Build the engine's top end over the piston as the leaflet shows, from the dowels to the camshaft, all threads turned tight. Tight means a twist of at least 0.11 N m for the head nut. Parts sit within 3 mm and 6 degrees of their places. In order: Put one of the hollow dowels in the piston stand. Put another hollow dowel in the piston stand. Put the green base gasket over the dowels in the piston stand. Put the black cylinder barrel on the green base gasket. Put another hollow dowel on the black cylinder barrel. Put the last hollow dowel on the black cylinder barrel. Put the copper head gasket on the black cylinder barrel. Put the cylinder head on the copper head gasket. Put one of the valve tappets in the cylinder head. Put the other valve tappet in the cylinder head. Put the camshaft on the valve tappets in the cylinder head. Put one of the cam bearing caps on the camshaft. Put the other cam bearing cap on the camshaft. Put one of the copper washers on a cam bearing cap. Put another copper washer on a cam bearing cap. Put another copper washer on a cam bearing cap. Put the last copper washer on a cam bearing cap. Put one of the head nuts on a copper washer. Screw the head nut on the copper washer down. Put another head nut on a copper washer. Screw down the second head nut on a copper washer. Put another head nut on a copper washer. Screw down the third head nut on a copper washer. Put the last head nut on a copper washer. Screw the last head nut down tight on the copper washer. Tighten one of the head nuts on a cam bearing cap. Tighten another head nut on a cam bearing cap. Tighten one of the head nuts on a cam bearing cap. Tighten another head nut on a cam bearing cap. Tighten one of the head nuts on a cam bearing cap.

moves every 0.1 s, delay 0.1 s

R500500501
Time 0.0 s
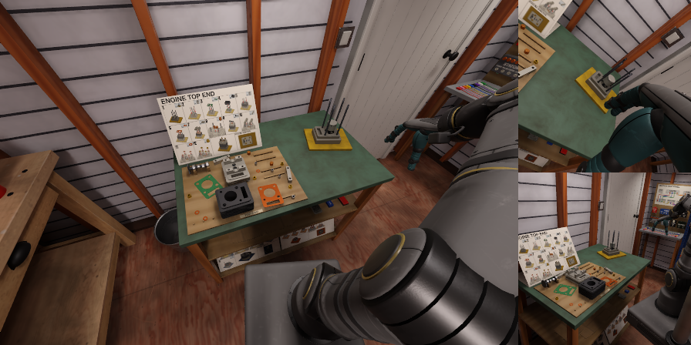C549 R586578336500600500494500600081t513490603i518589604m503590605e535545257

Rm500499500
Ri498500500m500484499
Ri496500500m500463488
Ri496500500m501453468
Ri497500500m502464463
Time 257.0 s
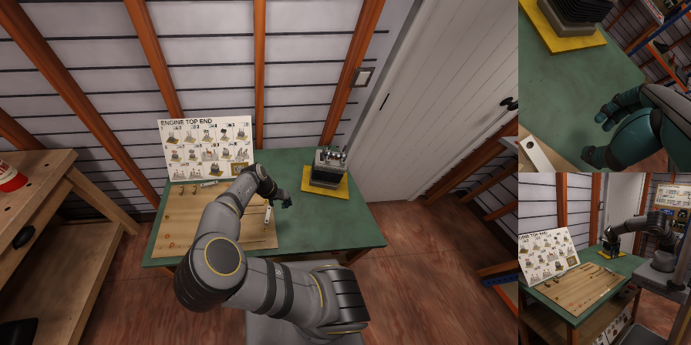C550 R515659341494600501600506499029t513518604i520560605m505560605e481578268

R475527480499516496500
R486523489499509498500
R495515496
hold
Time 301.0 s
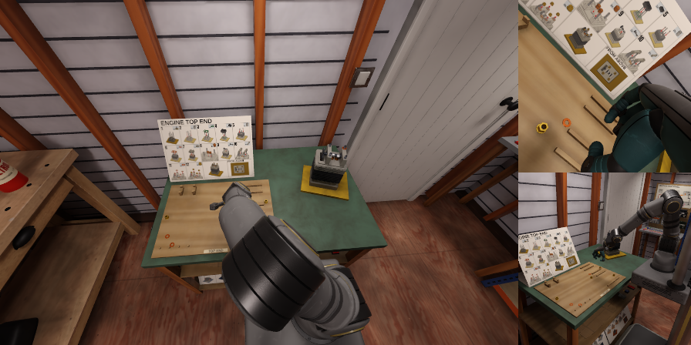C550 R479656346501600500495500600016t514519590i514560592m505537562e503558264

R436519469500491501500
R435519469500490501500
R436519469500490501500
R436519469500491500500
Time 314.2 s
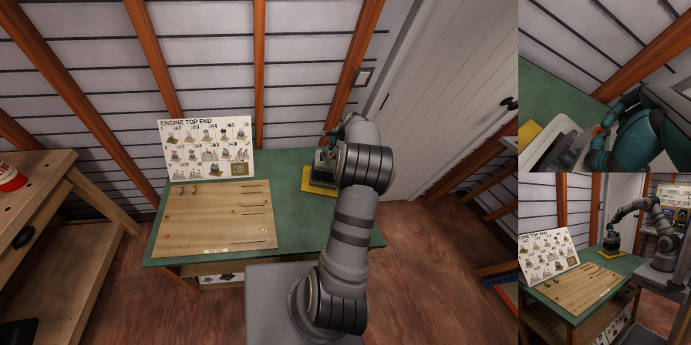C550 R576636403494600501524500597008t515524591i515552592m505538554e547565307

Rt499497500m500500505
Rm500500505
R500499500m500500505
R500494500m500499504
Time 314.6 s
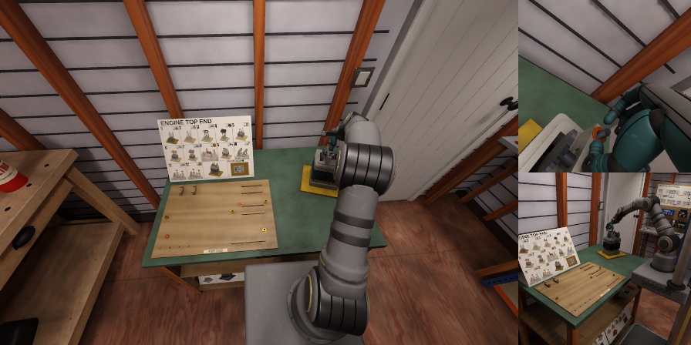C550 R576636403494600501524500597014t514521591i514558592m505537559e547565307

R500489500
R500483500
R500480500
R500479500
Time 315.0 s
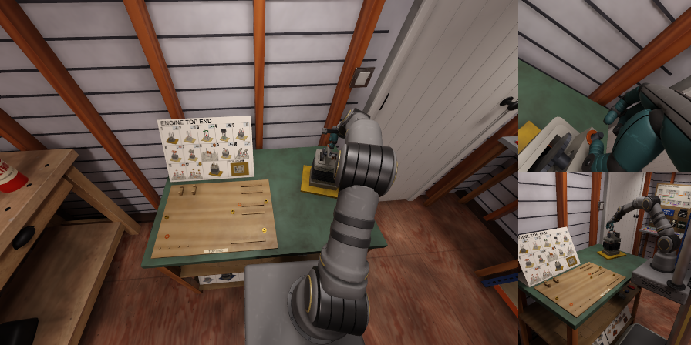C550 R576632403494600501524500597014t514521591i514558592m505536562e547564307

R500480501
R501487500
R501493500
hold
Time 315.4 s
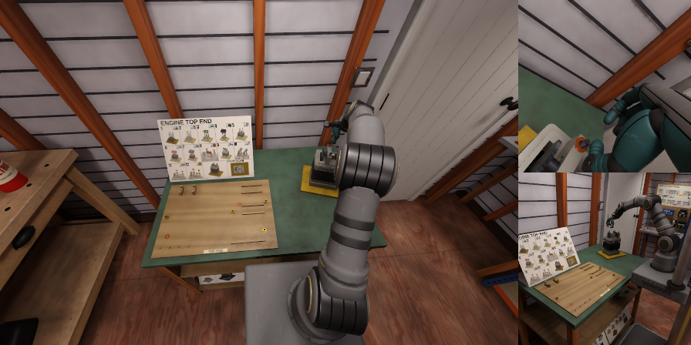C550 R576626403494600501524500597014t514521591i514558592m505536562e546563305

hold
hold
R490503496500497500500t500498500i500502500
R479506491500494500500
R464510485500489500500
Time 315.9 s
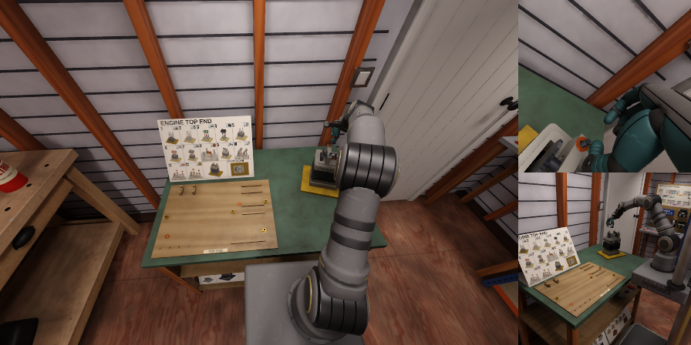C550 R575626402494600501523500597015t514520591i514559592m505536562e546563305

R453513480500485500500
R443516475500481499500
R436518472500479499500
R432519470499478499500
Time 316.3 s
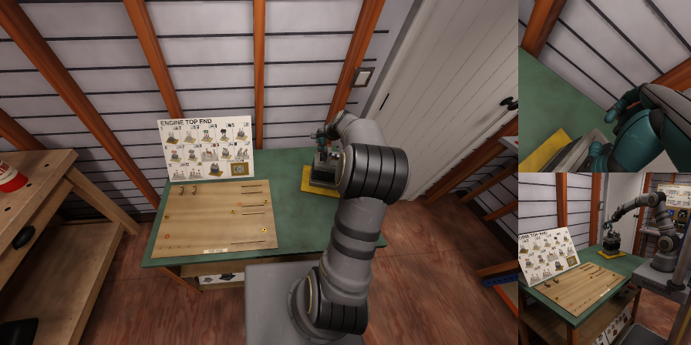C550 R558631395495600501504500600016t514519591i514560592m505536562e543558299

R430520470499478500500
R430520470499477500500
R431520470500477500500
R432519470500477500500
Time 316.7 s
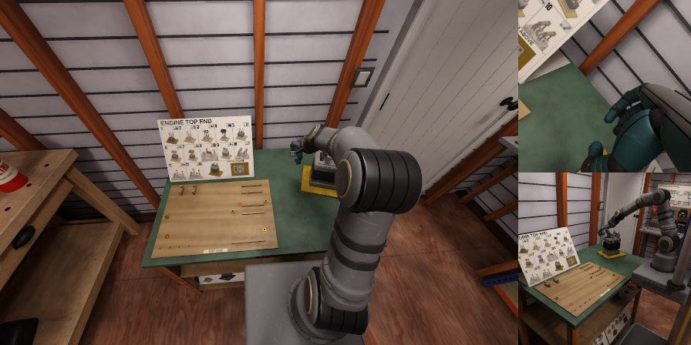C550 R533638385496600499477500597016t514519591i514560592m505536562e541554292

R431519470500478500500
R431519470500478499500
R431519470500478499500
R431520470500478500500
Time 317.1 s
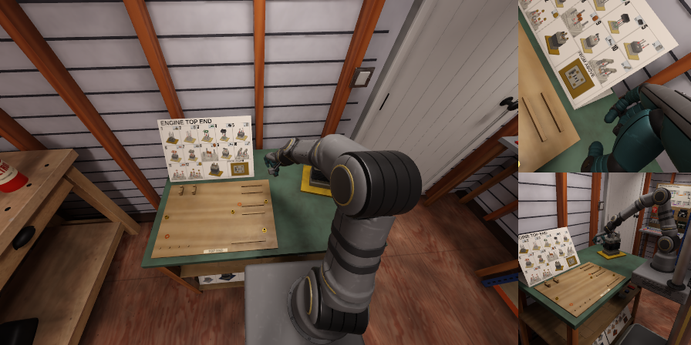C550 R509645374497600498452500588016t514519591i514560592m505536562e538553290

R431520470500478500500e488505511
R431520470500477500500e486507514
R431519470500477500500
R431519470500477500500
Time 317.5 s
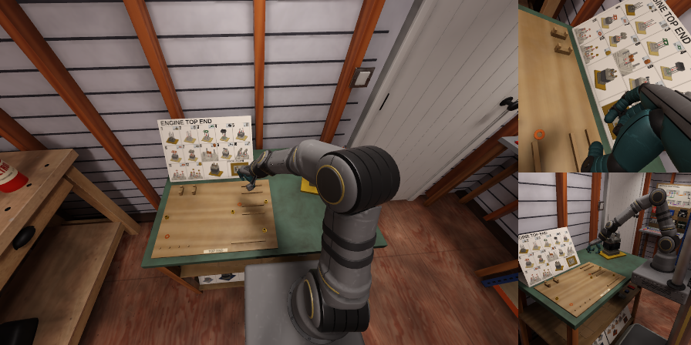C550 R485652364499600498430500571016t514519591i514560592m505536562e534555294

R432519470501478500500
R431519470501478500500
R431519470501478500500
R431519470500478500500
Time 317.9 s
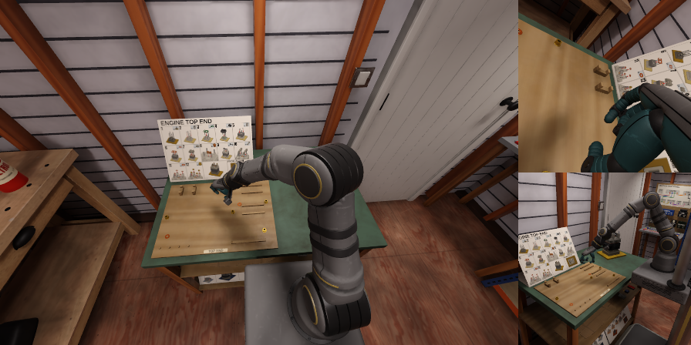C550 R460659353500600498413501550016t514519591i514560592m505536562e527560300

R431519470500478500500
R432519470501478501500
R432519470501478501500
R433519471501478501500
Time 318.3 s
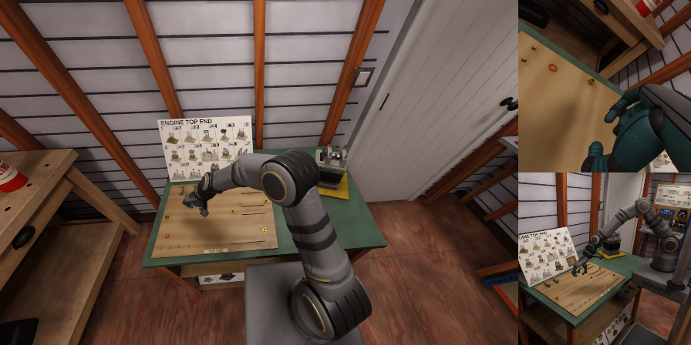C550 R436666342500600499403501525016t514519591i514560592m505536562e514568305

R435518471501479500500
R442516474501481500500
R452514478501484501500
R468515486500490501500
